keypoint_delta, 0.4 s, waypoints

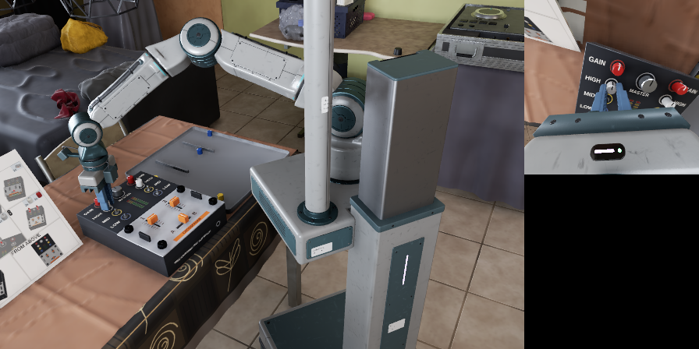R -459 744 1006, -1 100 0, 19 0 98, 16. Base. Camera 842, -3 56 83, 100 6 0

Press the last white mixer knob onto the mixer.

R500507500503499517497499485 B500500500
